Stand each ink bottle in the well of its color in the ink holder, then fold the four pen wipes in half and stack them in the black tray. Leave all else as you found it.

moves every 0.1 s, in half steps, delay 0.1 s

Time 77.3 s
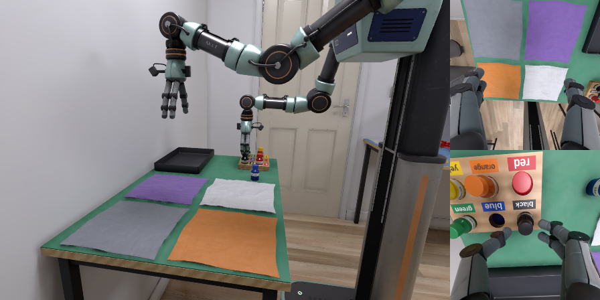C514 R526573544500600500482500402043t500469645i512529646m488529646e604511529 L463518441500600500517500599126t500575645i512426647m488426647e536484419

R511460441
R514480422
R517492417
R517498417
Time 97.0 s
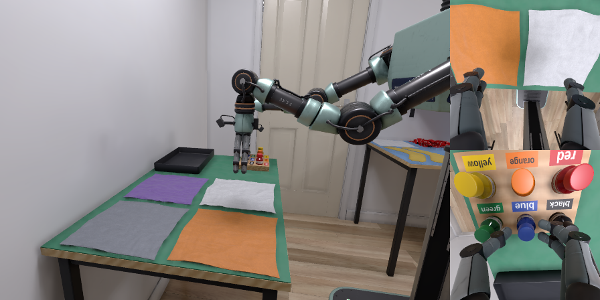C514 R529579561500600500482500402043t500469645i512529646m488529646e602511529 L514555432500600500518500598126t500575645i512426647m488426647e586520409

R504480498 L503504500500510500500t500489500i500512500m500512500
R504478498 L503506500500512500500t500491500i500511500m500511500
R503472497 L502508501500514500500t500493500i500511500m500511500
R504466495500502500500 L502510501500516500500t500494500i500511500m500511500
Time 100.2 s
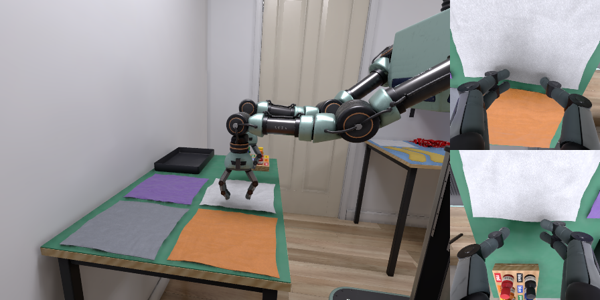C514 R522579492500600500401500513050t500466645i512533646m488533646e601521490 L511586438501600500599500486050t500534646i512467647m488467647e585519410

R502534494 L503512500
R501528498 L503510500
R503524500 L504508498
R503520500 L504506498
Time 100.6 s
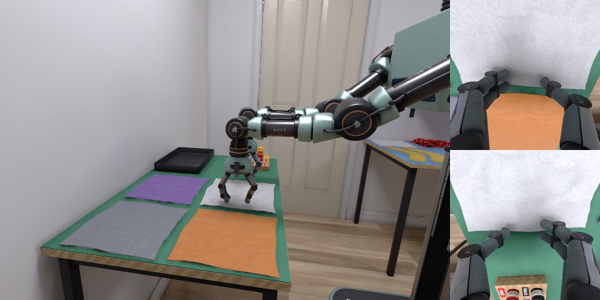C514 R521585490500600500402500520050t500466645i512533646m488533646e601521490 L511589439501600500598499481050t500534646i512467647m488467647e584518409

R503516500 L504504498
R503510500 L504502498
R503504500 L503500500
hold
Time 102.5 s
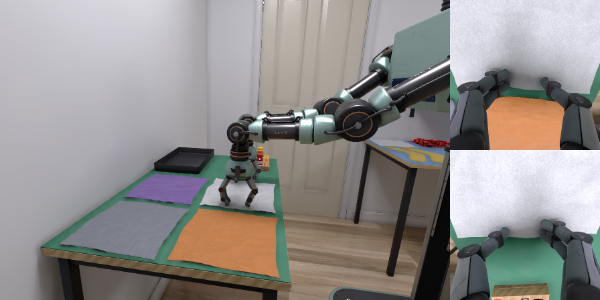C514 R521592490500600501402500519050t500466645i512533646m488533646e600520490 L511592439500600500598500481050t500534646i512467647m488467647e584518409

R503504500 L504506498
R503506500i500500501m500501501
hold
hold
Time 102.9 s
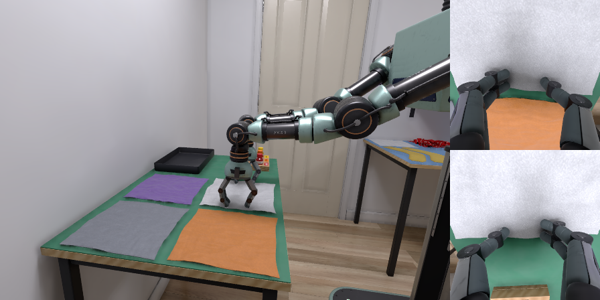C514 R521593491500600501402500519050t500465645i512533646m488533646e599519491 L511593439499600500598501481050t500534645i512467646m488467646e583517409

Rt500501501i500501501
hold
Ri500502501m500502501
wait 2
Rt500506500i500495500m500495500 Lt500495500i500505500m500504500
hold
R504506498t500502500i500494500m500495500 Lm500505500
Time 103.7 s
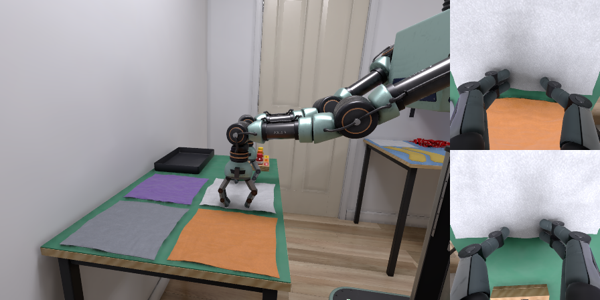C514 R521593491500600501402500519050t500465646i512532647m488532647e599518491 L511593439499600500598501481049t500534645i512468646m488467646e583516409

Rt500501500i500494500m500494500 Lt500500499i500505500
R503504500i500494500m500494500 Li500505500m500505500
Rt500501499i500494499 Li500505500
R506506500i500494499m500494499 Li500505500m500499500
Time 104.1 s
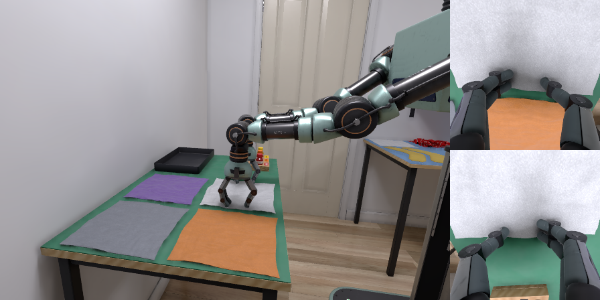C514 R521593491500600501402500519046t500465646i512527647m488528647e599518491 L511593439499600500598501481046t500534645i512473646m488469646e583517409

Ri500494499m500493499 Lt500501500i500505500
Ri500495500
Rt500501500i500496500m500499499 Lt500498500i500502499m500501500
Ri500496500 Lt500488498i500510497m500509498
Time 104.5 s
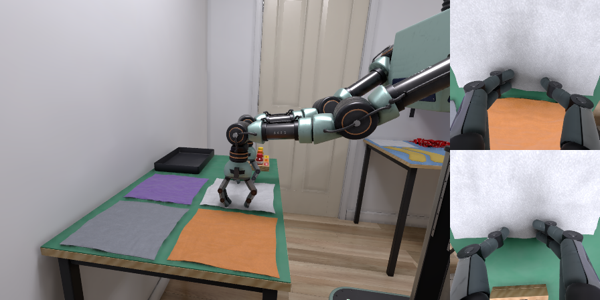C514 R521593491499600501402499519041t500465645i512520646m488526647e599519491 L510593439499600500598502481045t500535645i512474647m488470646e583517409

R508506499i500496500m500499500 Lt500478495i500517495m500517496
R507506498i500496500m500500501 Lt500474492i500519494m500521495
Rt500499500i500495500 Lt500478493i500516495m500519495
Lt500486495i500513496m500515496
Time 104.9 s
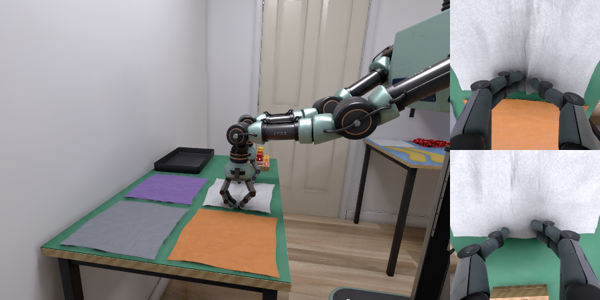C514 R521593491500600501402499519039t500465645i512517647m488526647e599519491 L511594439499600500598501481008t500513639i512491642m488485643e583517409

Ri500495500m500501500 L503500500t500491498i500510498m500511498
Ri500494500 L503502500t500492498i500509498m500509498
Rt500503500i500497499m500497499 L504504498t500492498i500508498m500510497
Rt500513498i500490496m500489498 Lt500491497i500509498m500511497
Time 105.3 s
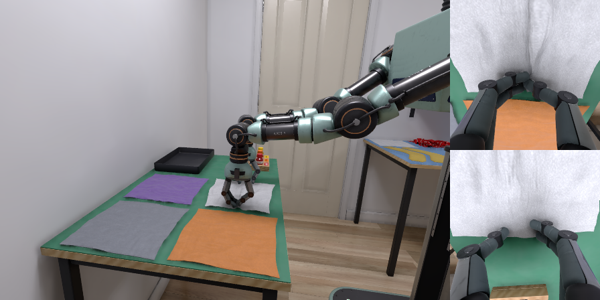C514 R520593491499600501402499520039t500465645i512516647m488526647e599519491 L511594439499600500598501481000t500506639i512499641m488492642e583517409

Rt500523494i500483492m500482495 Lt500490496i500509497
Rt500527491i500480491m500480493 Lt500489496i500510497m500512496
Rt500522492i500484493m500483494 Lt500488495i500510496m500513495
R502500501t500513496i500488497m500488497 Li500510495
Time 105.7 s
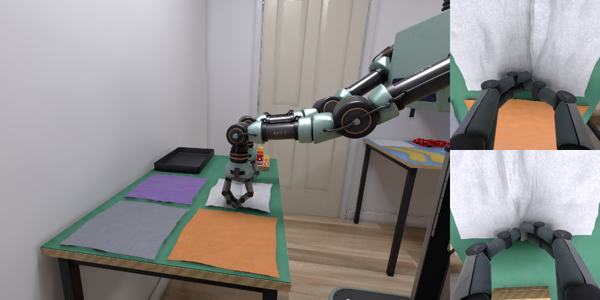C514 R521594490500600501402500519000t500487639i512500640m488508641e599519491 L511593439499600500598501481000t500506640i512501643m488493644e583516409

R503500500i500489498m500492499 L505506497t500487494i500511495m500514494
R503504500t500510496i500488496m500494499
R503506500t500512495i500487495m500493498 L505506497t500486493
Rt500513494i500486494m500492497 Li500512494m500515493
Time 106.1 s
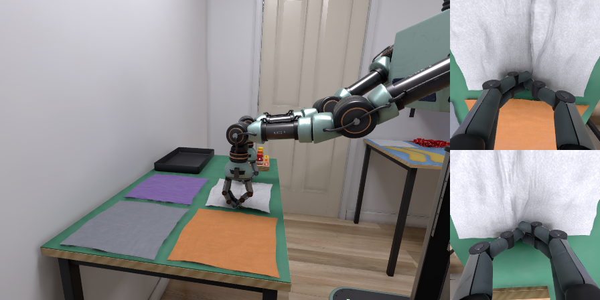C514 R521594490500600501402500519000t500488641i512498642m488502641e599519491 L511593439499600500598501481000t500506641i512501643m488494644e583516409

L505506497
R506508500t500515494i500486494
R506508500m500492497 Lt500485492
hold
R506506500t500516493i500485493 Li500512493
Rm500491495
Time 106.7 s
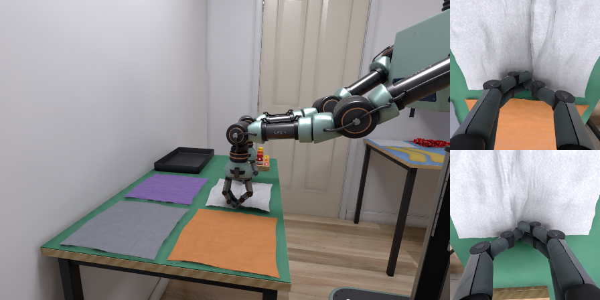C514 R521594491500600500402500519000t500487642i512497644m488501643e599518491 L511593439499600500598501481000t500506641i512501644m488494645e583516409

Rt500517492
Ri500485492m500490495
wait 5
R506502500500500500500 L505500497
R506496500 L504494498
R504486501499500502500t500518492 L504486498502500501500m500515493
R503476500 L503476497
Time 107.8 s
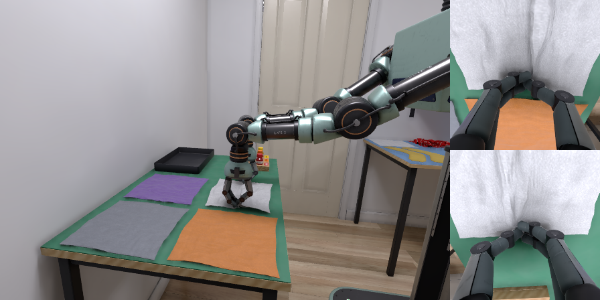C514 R521593490500600500402500520000t500488642i512496644m488500643e600519491 L511593439500600500598500481000t500505641i512502643m488494645e583517409

R502466501497500503500 L503466497503502500500t500488494i500512494m500511495
R503460500t500518491m500489494 L500458500504502501500
R502458501496500502500 L498456499504500501500
R497454500496500502500 L498456499504500501500t500487493i500513493m500510495
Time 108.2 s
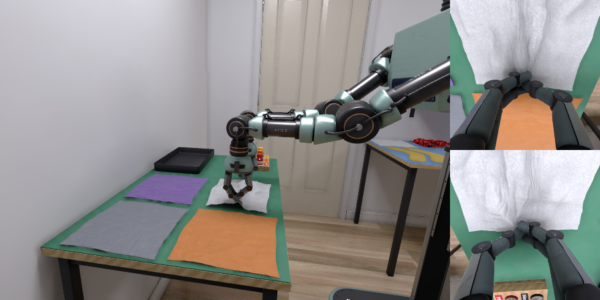C514 R521588491498600499402499520000t500488643i512497645m488501643e602522490 L510587439499600503598502480000t500502640i512503643m488501643e585520409

R499454502497500503500 L498456499
R499456502497500503500 L500458500503500500500
R500456500496500502500 L500456500504500501500t500486492i500514493m500511494
R499456502496500502500 L498456499504500501500
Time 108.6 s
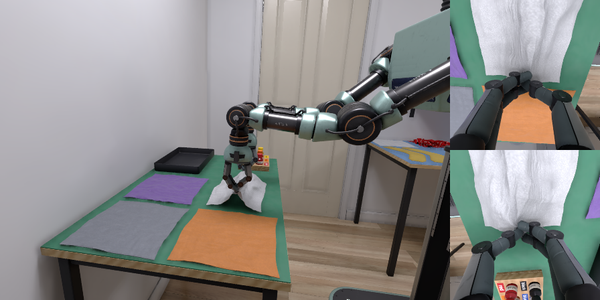C514 R520579491496600496402497520000t500488643i512497645m488501643e602522490 L510578439498600505598503480000t500502641i512503644m488501643e586520409

R499456502497500503500 L498456499504500501500
R499456502497500503500 L497454500i500514492
R498456499496500502500 L500456500504500501500
R500458500496500502500 L500460500
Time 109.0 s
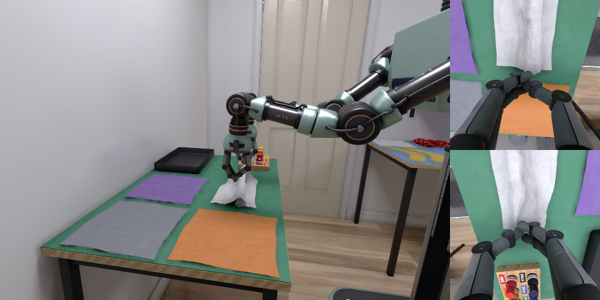C514 R519570491495600494402496520000t500488643i512496645m488501643e602522491 L509569439498600508598504480000t500501641i512504644m488502643e586520409

R500474500 L501476498i500511493
hold
L503498500
R503498500 Li500510493m500510495
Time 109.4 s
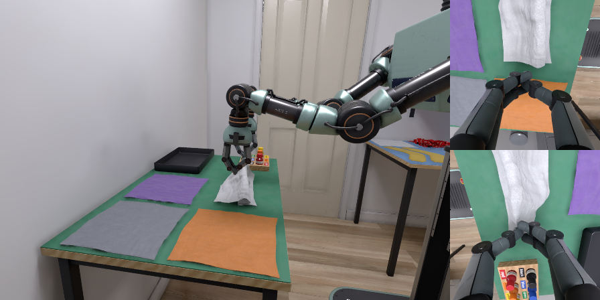C514 R519565491494599492402496520000t500488643i512496645m488501643e601520491 L508564439497600509598505480000t500501641i512503644m488502643e585519409

Lt500493496i500505496m500505498
Lt500500499i500501499m500500501
Lt500506502i500496502m500495502
Lt500508502i500495502m500494502
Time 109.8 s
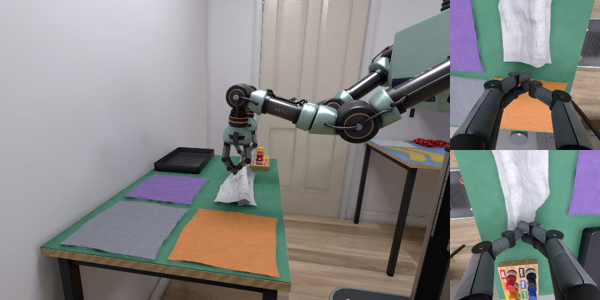C514 R519565491494600492402496520000t500488643i512496645m488501643e601521491 L508564439497600509598504480000t500502641i512502644m488501644e585519409

Lt500509503i500493503m500492503
L506502500t500518504i500482504m500482504
L510506501t500529504i500475504m500471503
L515510505501500498500t500527501i500474501m500471500
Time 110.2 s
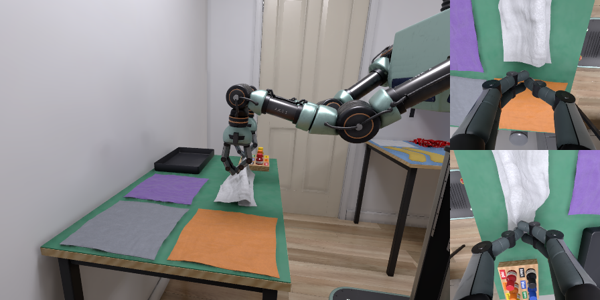C514 R519565491494600492402496520000t500488643i512496645m488501643e601521491 L508564439497600509598504480000t500507642i512499645m488495646e585519409

L519514506504500498500t500518500i500478499m500480499
L519518506504500498500t500508500i500485499m500490499
L522520506503500497500t500502500
L523522507503500497500i500497500m500499500
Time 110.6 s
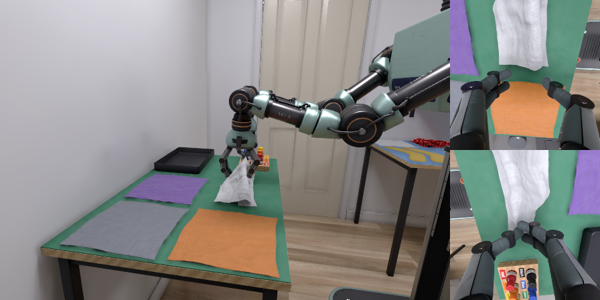C514 R519565491494600492402496520000t500488643i512496645m488501643e601521491 L512568440498599511598504481053t500537645i512468647m488465647e588522409

L523522507
L520522507504500498500m500501500
L519524506t500499501i500501500
L517526504503500497500
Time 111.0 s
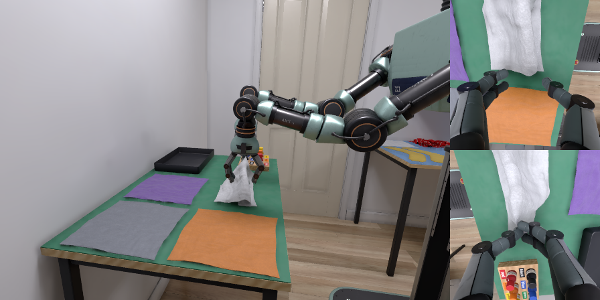C514 R519565491494600492402496520000t500488643i512496645m488501643e601521491 L516573442500599513598502481055t500537645i512465647m488465647e591525409

L515528505503500497500i500501499
L513528503503500497500
L510528501504500498500
L507522501
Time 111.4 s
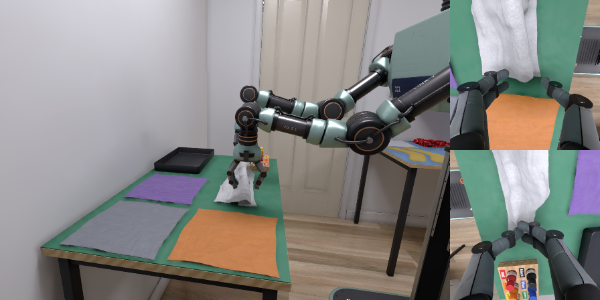C514 R519565491494600492402496520000t500488643i512496645m488501643e601521491 L518579443502599515598501481053t500536646i512466647m488465647e593527409

L504518498501500498500
L503512500501500498500
L501506498
hold
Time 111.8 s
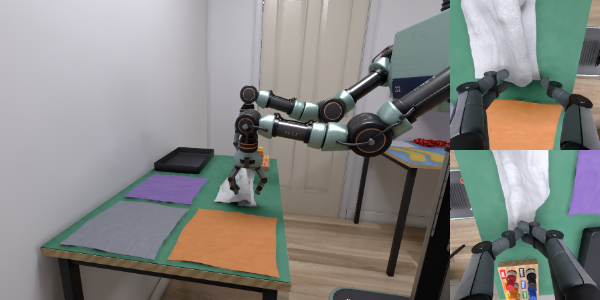C514 R519565491494600492402496520000t500488643i512496645m488501643e601520491 L519583443503599517598500481053t500536646i512466646m488465647e593528408

hold
L503498500
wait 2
L503502500
L502508501497500500500
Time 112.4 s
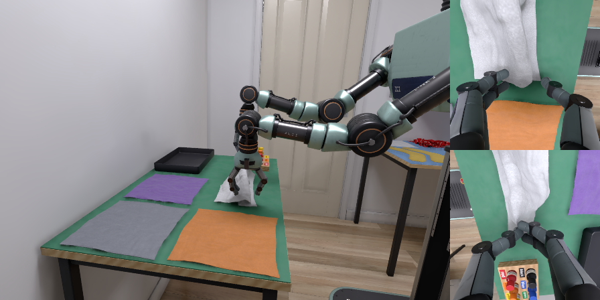C514 R519565491494600492402496520000t500488643i512496645m488501643e601521491 L519584443503599517598500481053t500536646i512466646m488465647e593528408

L502516501496500502500
L502520501496500502500
L504526501494500500500
L502522501493500502500
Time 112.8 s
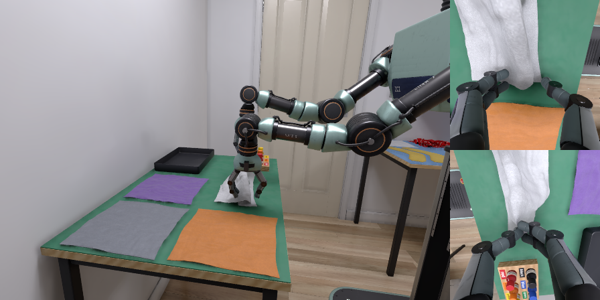C514 R519565491494600492402496520000t500488643i512496645m488501643e601521491 L519587443503599515598500481053t500536646i512466646m488465647e593527408

L502518501
L503514500496500502500
hold
hold
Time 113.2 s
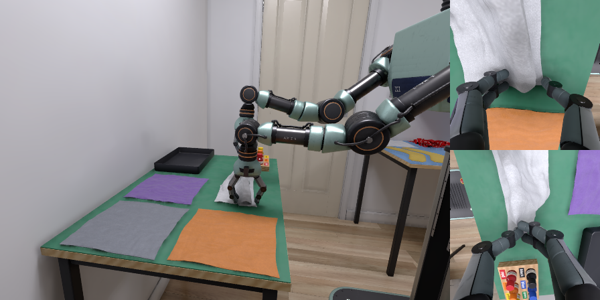C514 R519565491494600492402496520000t500488643i512496645m488501643e601521491 L519591443502599511598500481053t500536646i512466646m488465647e593527409

hold
Lt500498499i500501500m500502499
Lt500495500i500505501m500506500
Lt500495500
Lt500495500i500505500m500505500
